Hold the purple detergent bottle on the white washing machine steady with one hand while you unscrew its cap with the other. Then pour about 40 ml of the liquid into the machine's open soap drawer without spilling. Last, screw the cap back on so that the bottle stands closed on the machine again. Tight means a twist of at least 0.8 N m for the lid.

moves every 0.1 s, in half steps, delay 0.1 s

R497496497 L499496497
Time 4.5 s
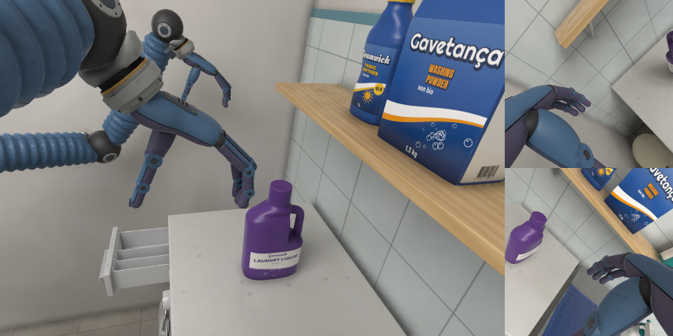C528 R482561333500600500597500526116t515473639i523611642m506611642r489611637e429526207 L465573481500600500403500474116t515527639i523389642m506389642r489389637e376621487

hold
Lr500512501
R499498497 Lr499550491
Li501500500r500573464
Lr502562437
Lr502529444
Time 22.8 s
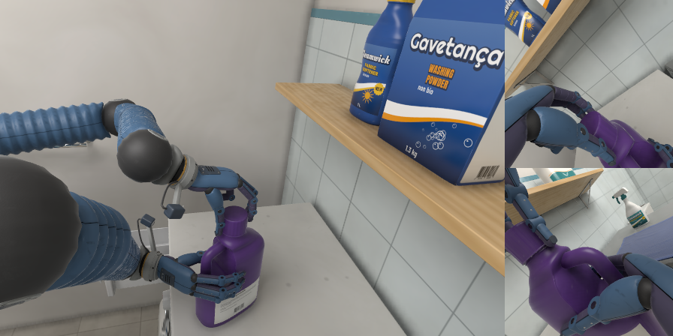C528 R494634376585510551552499414084t514503646i524600643m506603643r489604638e451542290 L496603373526595514416530455055t516492646i525423644m506422645r490464557e405583463

hold
Ri495460496m501478497r501488501
L497490497
hold
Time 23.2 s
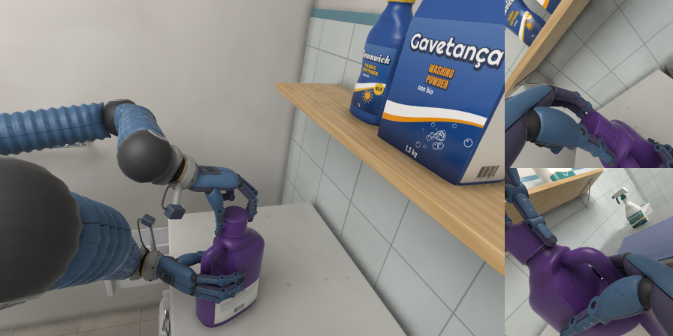C528 R494634376585510551552499414084t514503646i524600643m506603643r489604638e451542290 L496603373526595514416530455055t515492646i525423644m506422645r490464557e405583462

hold
L496490499
Lt500455497i496531490m500530488
L496496499500500500500t499479501i498516497m500515496
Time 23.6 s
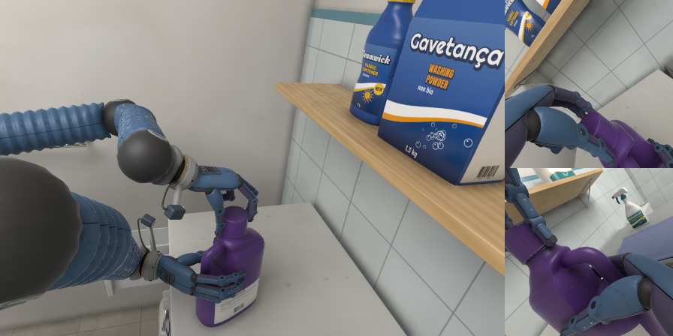C528 R494634376585510551551499414084t515503647i524601643m506603643r489604638e451542290 L496603373526595514416530455055t515492646i525423644m506422645r490464557e406583462

Rt506553496 Lt500500501i501500500m500501500
Lt500502502i500499500m499500500
L498496499t500501501m500499500
Lt500500498i499499500
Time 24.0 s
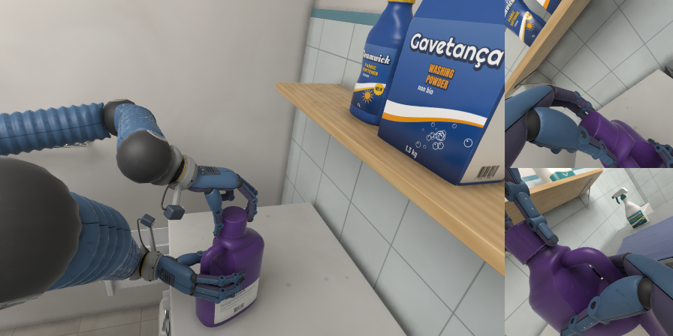C528 R494634376585510551552499414083t515504647i524600643m506603643r489604638e451542290 L496603373526595514416530455058t515494647i525422644m506421645r490464557e406583462

Li500498500m500498500
Lt500506497i500494499m500495499r500501501
Lt500518497i499489498m500490498r500502506
Lt500525495i499486498m501488497r501504508
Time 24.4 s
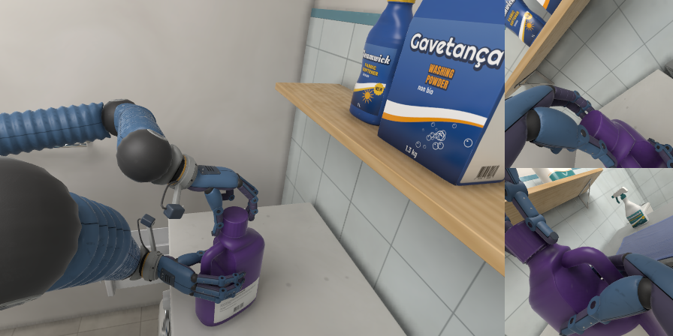C528 R494634376585510551552500414083t516504647i524601643m506603643r489604638e451542289 L495603373526595514416530455065t515498644i525418644m506418645r490464558e405584462

Lt500520496i499490499m501490498r501503508
Lt500508499i500496500r501501506
Lr500500505
R499496497500500500500t503552496i495459495r502488501 L498496499500514500500t500497501i500501500r500500503
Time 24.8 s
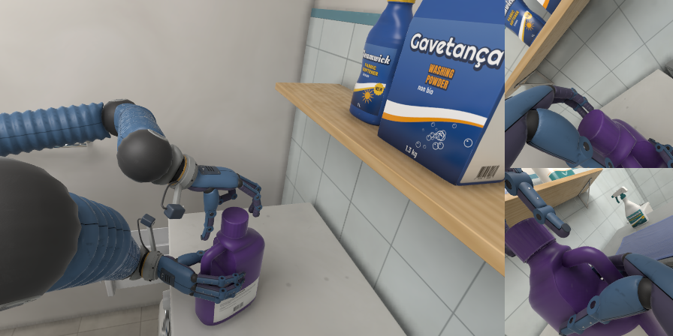C528 R494634376585510551552500414083t517504647i523601643m505603643r489603638e452542289 L496603373526595514416530455101t515521640i524405642m506406642r491468567e405584462

L497498501499536502500t500497500
L498500506499562502500t500497500e450522564
L497498507499586502500t500498500
L496496509497594501500t500498500r500500501e430528576
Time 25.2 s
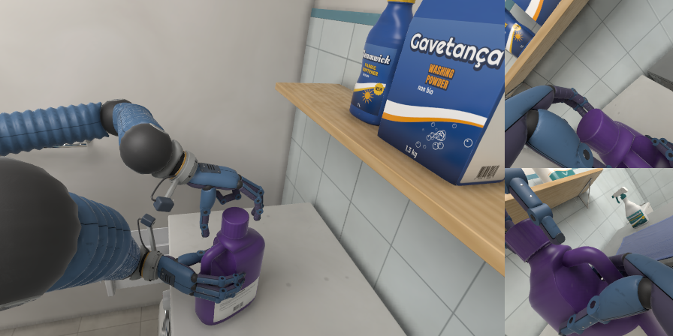C528 R494634376585510551552500414083t517504647i522601643m505602643r489603638e451542289 L496604373528596508407529477096t515517642i524406642m507406642r491468570e400586470

Rt501552496 L498496506497590501500t500497500e440518561
L501494503498584499500e456504543
L504494501498578499500t500497500
L504494501497574501500t500498502
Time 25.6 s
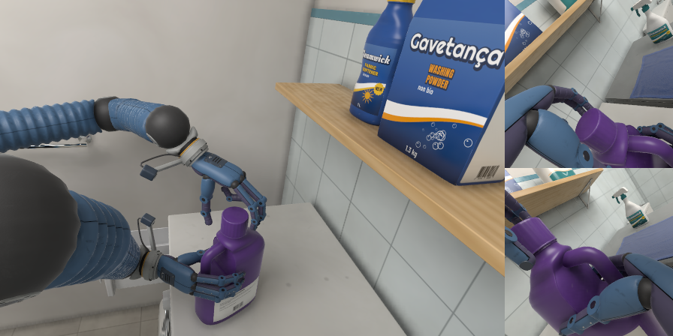C528 R494634376585510551552500414083t516504647i522601643m505602643r489603638e451542289 L495604374525596490412527539093t515514642i524406642m507406642r491468571e388588482

R500498496 L504494501497574501500
Rt500552496m503478497 L504496501497574501500e524532477
L504496500499574502500
L505496498500582500500
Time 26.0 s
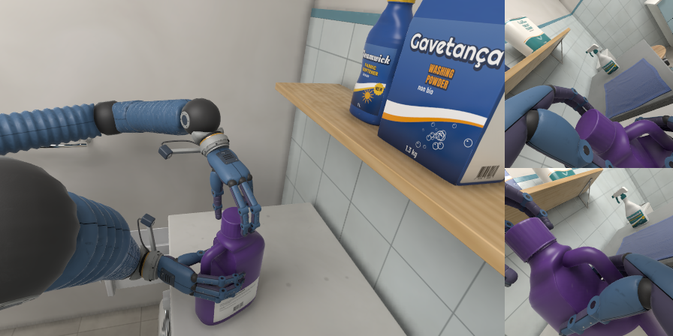C528 R494634376585510551552500414083t516504647i522601643m505602643r489603638e451542289 L496604374516596478444527579092t515512644i524406642m507406642r491468571e388592482

L508498497502592501500e569532421
L508498497501598503500
L507494494502600501500
L503498493502586501500e574484396
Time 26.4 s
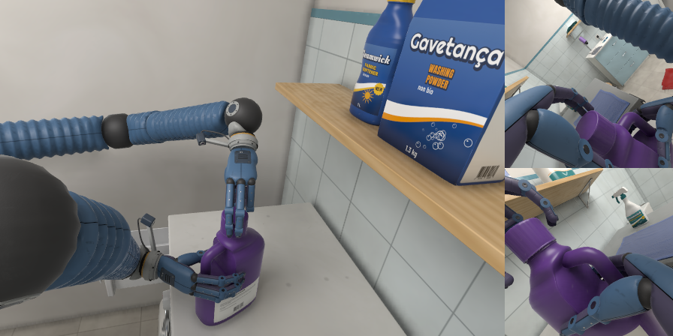C528 R494634376585510551552500414083t515504647i522601643m505602643r489603638e452542289 L497603375500596473503527596091t515512644i524406642m507406642r491468571e401598467

L500494494502564501500e556478416
L499494497504536501500
R498498499 L499496497504514501500
L498496499
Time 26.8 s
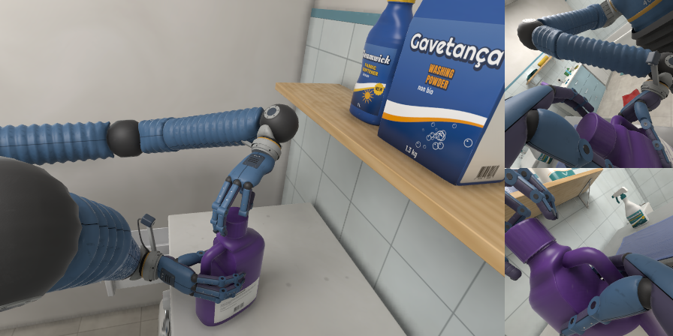C528 R494634375585510551552500414083t515504647i522601643m505602643r489603638e451542289 L497603374488596476548527584091t515512644i524406642m507406642r491468571e412595451

R498498499
Li500501500m500501500
L500494494t500496498i500503500m500503500
L504492491502500501500t500492502i500504500m500504499r500500499
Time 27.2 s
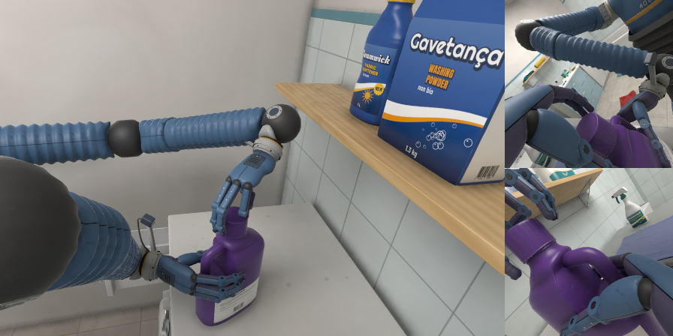C528 R494634376585510551552500414083t515504647i522600643m505603643r489603638e451542289 L497603374487597477549526583091t515512644i524406642m507406642r491468571e413595451

R500498496 Lt499501500i500501500m500501500
L500496496502500501500t499500498i500503500m500502500
Lt500499497i500505500m500505501
Lm500505500r500500501
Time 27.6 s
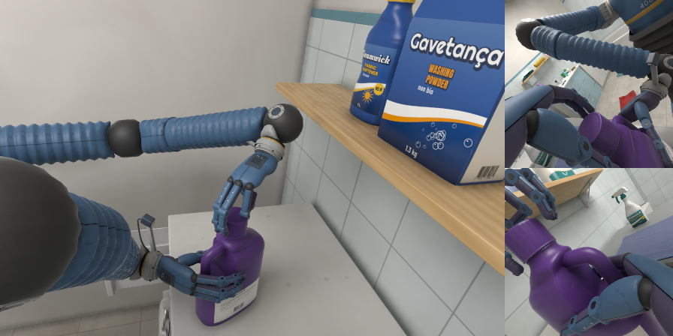C528 R494634375585510551552500414083t515504647i522600643m505603643r489603638e451542289 L498603373486597478548525584087t515511644i524409642m506409642r491468570e414594449

Lt500496499i500505500m500505500
R499498497 Lt500496500i500505500m500505500
Lt500496501i500505500m500505500
Lt500495501i500505500m500505500
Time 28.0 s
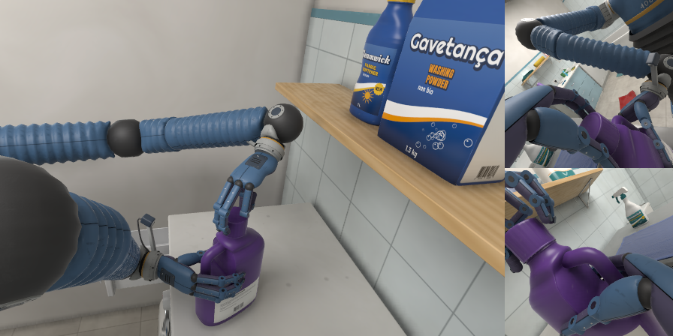C528 R494634376585510551552500414083t515504647i522600643m505603643r489603638e451542289 L498603373486597479548525584075t515505642i524416642m506415642r491468571e414594449

Lt500501500i500505500m500505500
Li500505500m500505500
Li500499500m500505500
Lt500496501i500502500m500502499
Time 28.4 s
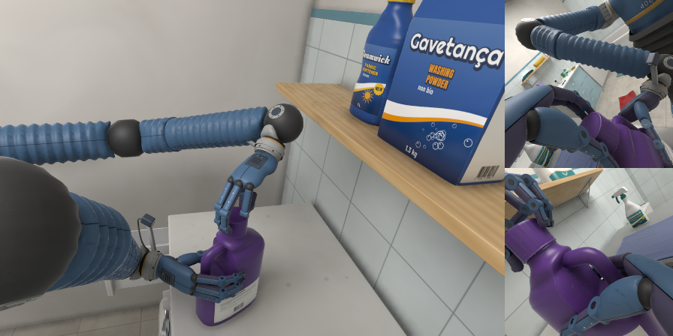C528 R494634376585510551552500414083t515504647i522600643m505603643r489603638e451542289 L498603373486597478548525584069t515505642i524421642m506421642r491468571e414594449

Lt501472505i499513498m500512497r500500497
Lt502448503i498525494m499522492r500500496
Lt502438498i497529491m499528489
Li496530490m499529488r500500496
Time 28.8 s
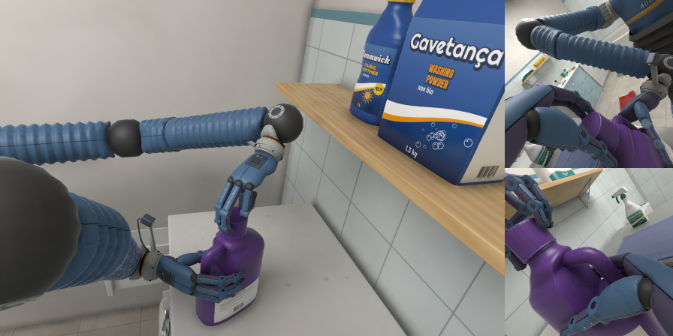C528 R494634376585510551552500414083t515504647i522601643m505603643r489603638e451542289 L498603373486597478548526584060t515497645i524423642m506423642r491468568e414594449

Li496531490m500530488r500499496
L497496497
Li497532490r500499497
Rt500551497m503478497r501489501 Lr500499497
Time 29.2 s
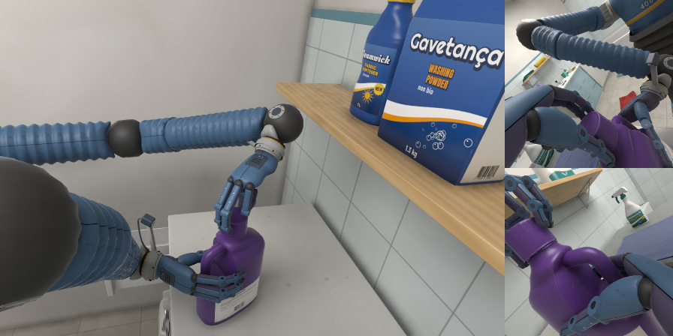C528 R494634375585510551552500414083t515504647i522601643m505603643r489603638e452542289 L498603373486597478548526584056t514492646i524422642m505422643r491467564e414594449

hold
L497496497500494500500t504448496r500499497
L497496497500486500500
L496496499503472499500m500531487r500499498
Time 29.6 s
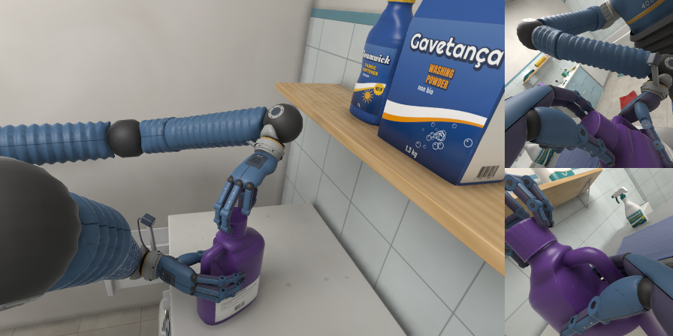C528 R494633376585510551551500414084t515503646i522601643m506603643r489603638e451542289 L497603373486596478547526584055t513491646i525422643m505422643r491466560e413594450

L494496498503456499500t505450495i495532490r499498498e468508550
L492496499501436498500
L492496499501422498500e440508584
L492496499501414498500e435498584
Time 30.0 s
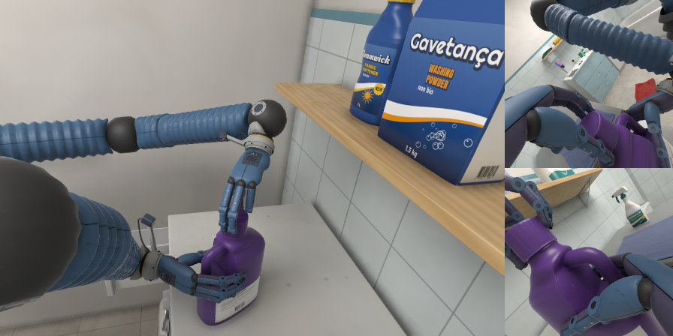C528 R494633375585510551552500414084t514503646i522601643m506603643r489604638e451542289 L497603373494597476518525595054t513491646i524422642m505422643r491464558e406596461

L491496496501412498500e436482578
L491496495501414498500e440468567
L492496493501420498500e453454549
L495496492501426498500t506450495m500531488e466448534
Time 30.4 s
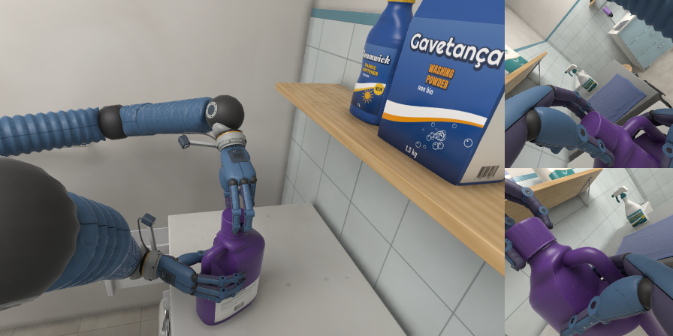C528 R494634376585510552552500414084t514503646i522601643m506603643r489604638e452542288 L497603374510597478459524588054t513491646i524422642m505422643r490464557e392592478

L495496492500430500500e483460515
L495496492502430501500e497476503
L497496492502426501500
L497496492502420501500t505450496m501531488
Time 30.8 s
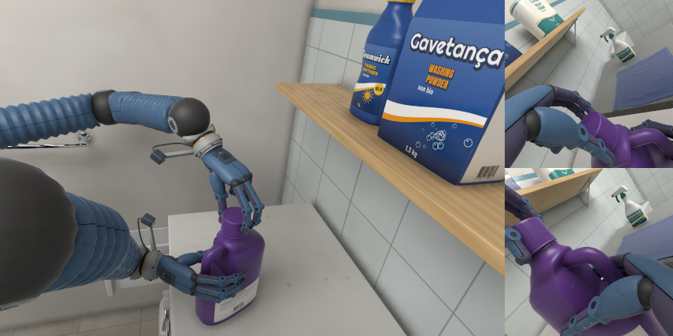C528 R494634375585511552552501414084t515503646i522601643m506603643r489604638e452542288 L496603373521597486420525555056t514492646i524421643m505421643r490464557e387583483

L499496491502416501500
L500496489502412501500e555470440
L502494490504418501500e557466434
L501492492504428501500e557470430
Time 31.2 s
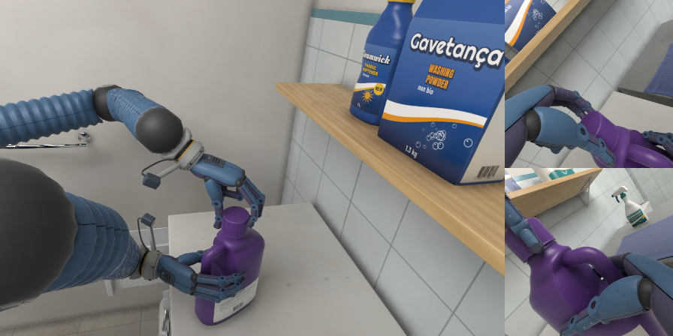C528 R494633376585511552552500414084t515503646i522601643m506603643r489604638e452542288 L496602373526597499403526501056t515493645i524421643m505421643r490464557e394577476

L500488494502440501500e547478439
L500486496501454503500
L499488497503472503500t503450496
L498496499503488503500
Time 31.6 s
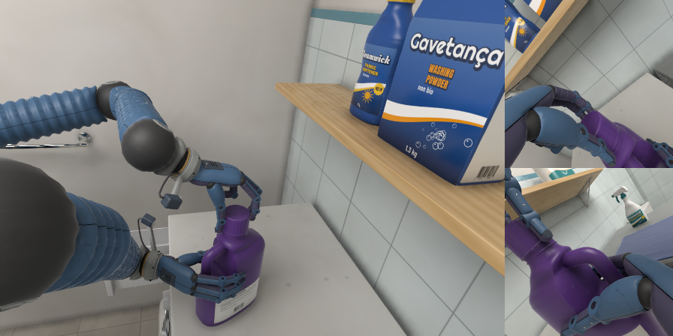C528 R494634375585511551552500414084t514503646i522601643m506603643r489604638e452542289 L496601372524596511412526460056t515493645i524421643m505421643r490464557e403571465

L498496499
R498498499t503551497i497458496m502478497 Lt503451497
hold
L501492498
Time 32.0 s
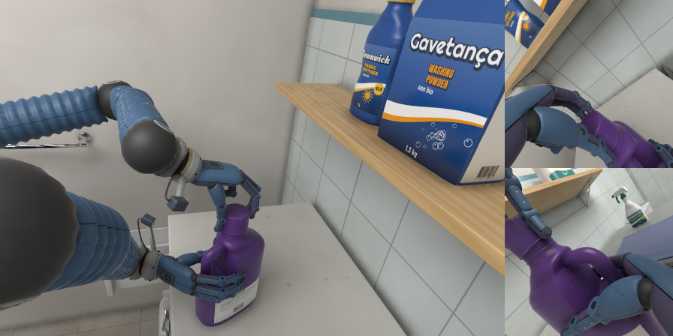C528 R494634375585511551552500414084t514503646i523601643m506603643r489604638e452542289 L496601372522597513414526456057t515493645i524421643m505421643r490464557e404570463

L499486497
R497498497 L499476497
L499468497
L499456497
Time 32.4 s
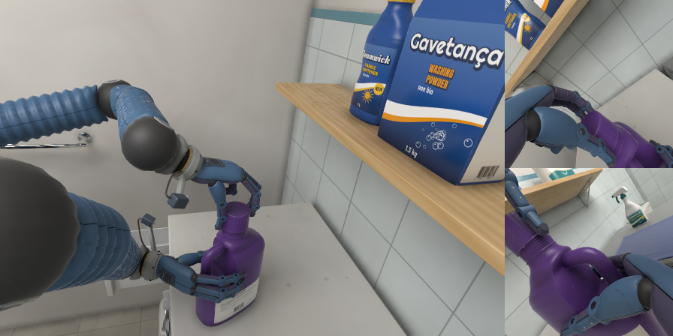C528 R494634375585511551552500414084t515503647i523600643m506603643r489604638e452542289 L496598372522597513414526456056t515492645i524421643m505421643r490464557e404569462

L499446497e500478494
L499440497e498468493
L499436497
R494484504502500501500 L499442497
